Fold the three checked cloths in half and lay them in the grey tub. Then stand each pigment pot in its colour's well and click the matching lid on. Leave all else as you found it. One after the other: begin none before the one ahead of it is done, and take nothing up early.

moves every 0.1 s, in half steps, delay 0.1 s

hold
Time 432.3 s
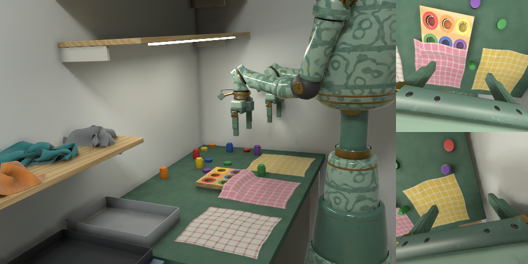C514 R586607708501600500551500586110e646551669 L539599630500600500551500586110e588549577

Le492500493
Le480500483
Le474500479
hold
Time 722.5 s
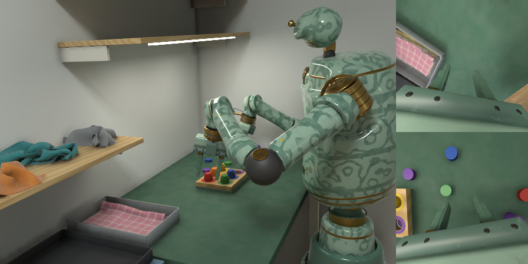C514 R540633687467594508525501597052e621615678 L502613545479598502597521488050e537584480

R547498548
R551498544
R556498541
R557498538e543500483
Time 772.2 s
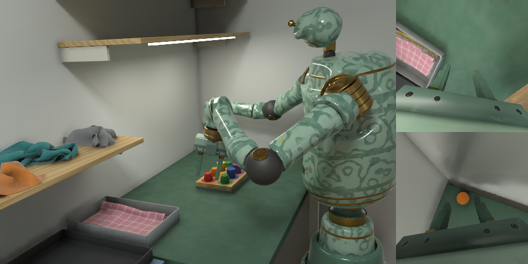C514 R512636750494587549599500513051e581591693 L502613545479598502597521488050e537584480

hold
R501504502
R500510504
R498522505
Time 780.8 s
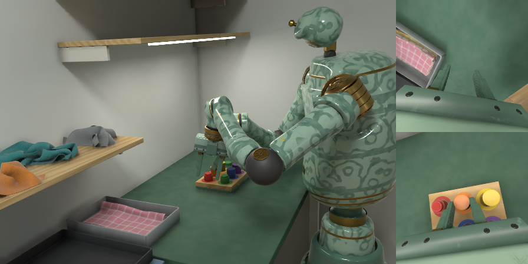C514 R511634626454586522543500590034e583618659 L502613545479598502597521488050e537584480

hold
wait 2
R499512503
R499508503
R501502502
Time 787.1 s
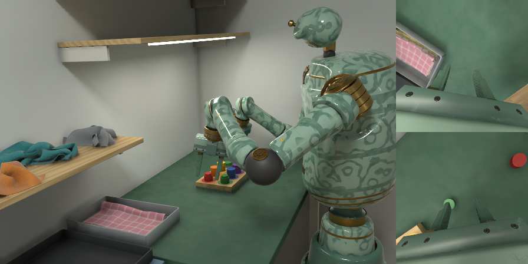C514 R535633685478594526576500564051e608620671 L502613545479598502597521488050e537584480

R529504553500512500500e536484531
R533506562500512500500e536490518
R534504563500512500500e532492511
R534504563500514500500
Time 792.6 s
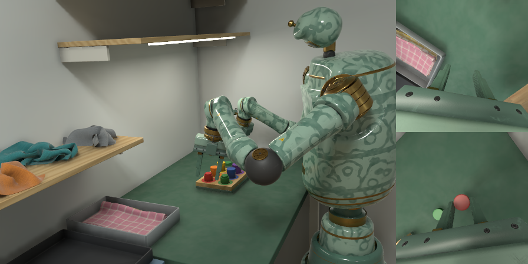C514 R539634694478594527577500564034e614617676 L502613545479598502597521488050e537584480

R465484421498472501500e471484522
R467484420497474499500e470468542
R468484420499474498500e461464542
R469486421500472500500e455472527
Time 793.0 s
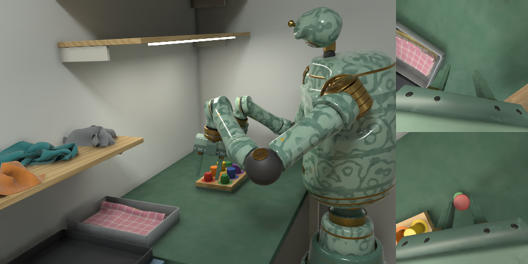C514 R530630675473594522561499579034e607614680 L502613545479598502597521488050e537584480

R468488422498472501500e451478514
R467488420497472499500e445482503
R468490420497474499500e445496485
R468494418498474501500e444498479
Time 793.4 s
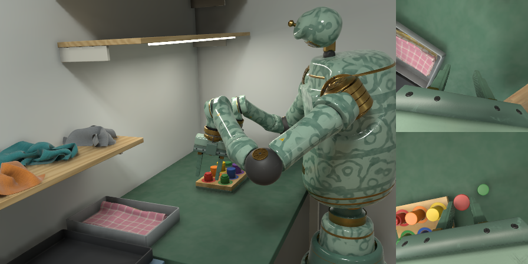C514 R523628660470594517545499589034e595609683 L502613545479598502597521488050e537584480

R468496418498474501500e444494479
R468496420498476501500e448498468
R468498418498476501500e452508453
R468500418500474500500e455512446
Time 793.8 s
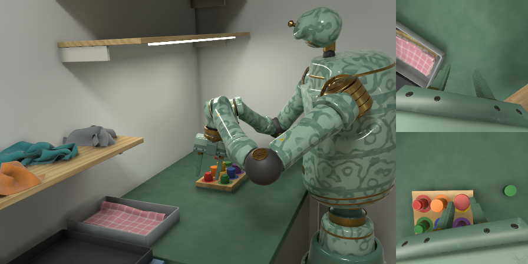C514 R515627640467594509525500597034e583608678 L502613545479598502597521488050e536584480

R468502420500476500500e459510445
R468504420498478501500
R471508425498480501500
R473512433499484503500
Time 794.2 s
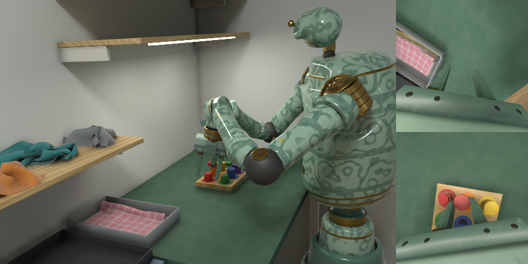C514 R508628624467594504510499600034e573610665 L502613545479598502597521488050e537584480

R479510450499490503500
R489508470498494501500
R495504487
hold
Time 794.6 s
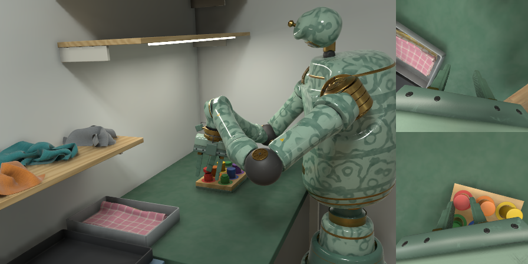C514 R504631612466594500500500600034e569611657 L502613545479598502597521488050e537584480

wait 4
R503500501
hold
hold
hold
R501500502
R501504502
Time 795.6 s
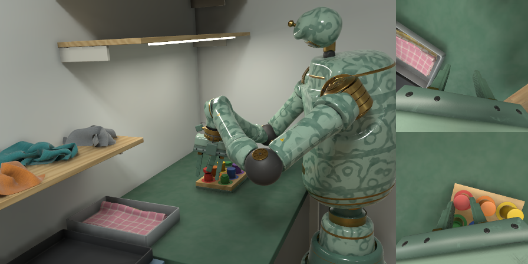C514 R504631612466594500501500600034e569611657 L502613545479598502597521488050e537584480

R501508502
R500508500
R502508499
R502506499
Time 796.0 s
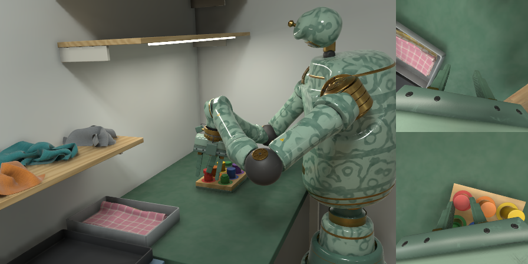C514 R503632613466594500501500600034e570611658 L502613545479598502597521488050e537584480

hold
hold
hold
R500502500
R500504500
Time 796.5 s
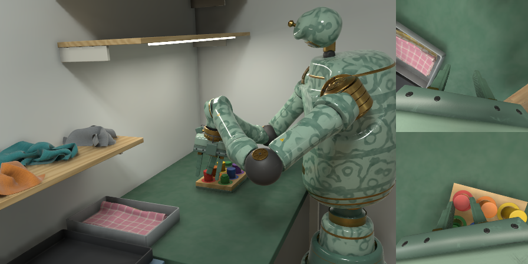C514 R504633613466594500501500600034e570612658 L502613545479598502597521488050e537584480

R500506500
R500508500
R500510500
R500512500
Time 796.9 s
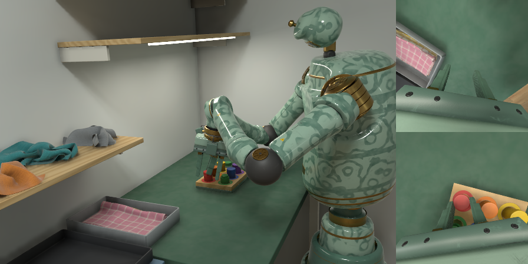C514 R504634613465594500501500600034e571612658 L502613545479598502597521488050e537584480

R498514501
R498516501502500499500
hold
hold
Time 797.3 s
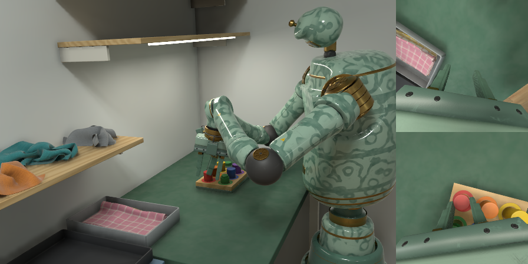C514 R504634612465594500501501600034e571612658 L502613545479598502597521488050e537584480

R499512503
R499508503
R499502503
R501496502
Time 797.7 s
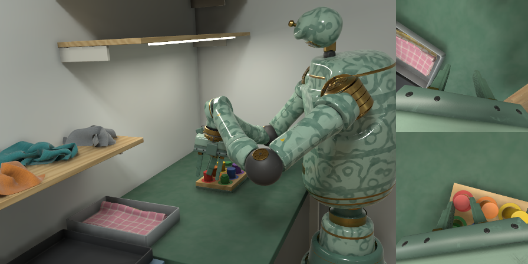C514 R504634612465594500500500600034e571612658 L502613545479598502597521488050e537584480

R501492502
R500488500
hold
hold
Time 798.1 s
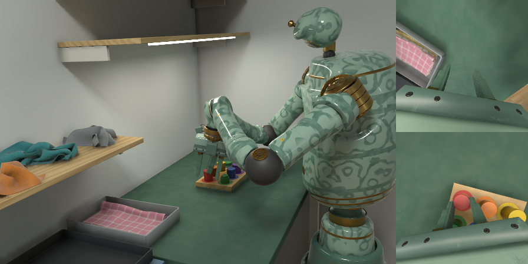C514 R504633613466594500500500600034e570611657 L502613545479598502597521488050e537584480

hold
R500502500
R500504500
R501506502
R501506502
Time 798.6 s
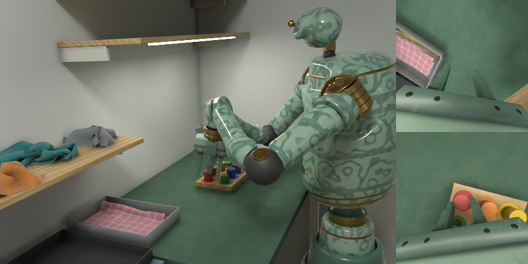C514 R504633612466594500501500600034e570611657 L502613545479598502597521488050e537584480

hold
hold
R502500499
hold
hold
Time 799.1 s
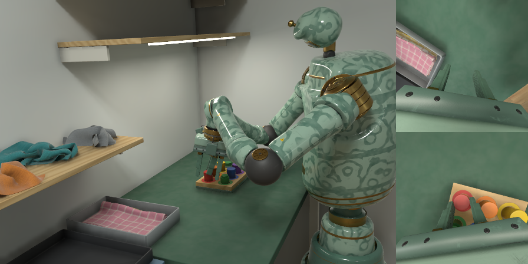C514 R504634613466594501501500600034e571612658 L502613545479598502597521488050e537584480

R500500500
R500500500500500500514
hold
hold
hold
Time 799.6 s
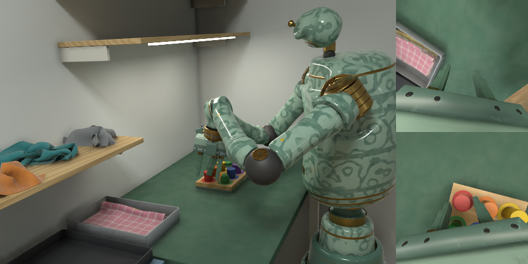C514 R504634613466594501501500600048e571612658 L502613545479598502597521488050e537584480

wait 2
R502492504
R504482509
R511474521499502498500
R517472534498504496500
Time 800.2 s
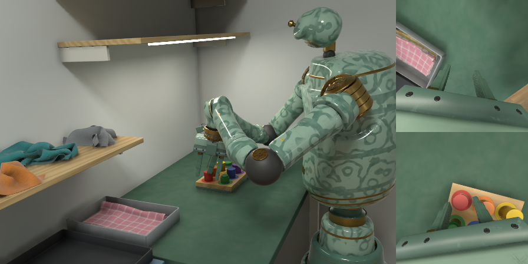C514 R504632614465594501501500600048e571611658 L502613545479598502597521488050e537584480

R525482550500506496500e516496532
R530490563502508495503
R533496571499508494500
R532500573499506494500
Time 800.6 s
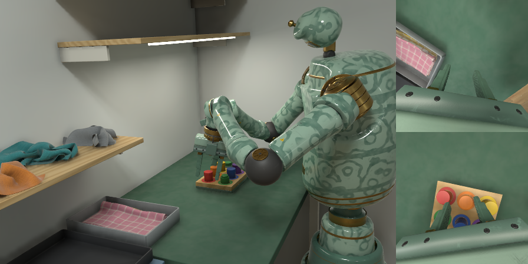C514 R510628626468595502505500600051e574610666 L502613545479598502597521488050e537584480

R533502575501508493500e542490553
R535504574501508493500e544490547
R532506573500508496500e548490545
R531508574500508496500e550490542
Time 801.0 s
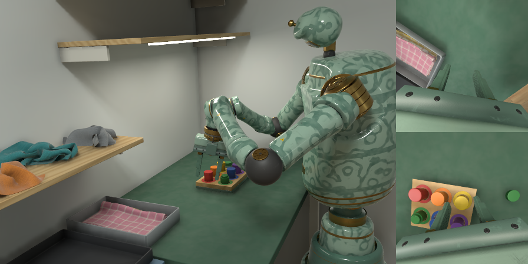C514 R516628640472596503510500599051e583608678 L502613545479598502597521488050e537584480

R528512573501510497500e552494537
R525516572500510500500e555496528
R523518573500510500500e556498523
R524518575502510499500e555496520
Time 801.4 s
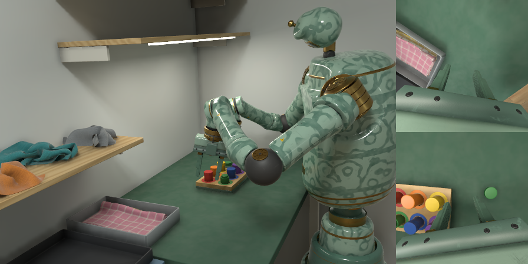C514 R523631659474596504518501598051e595607686 L502613545479598502597521488050e537584480

R523520573502510499500e553496516
R522518565500510500500e547496512
R515512548500508500500
R509508531
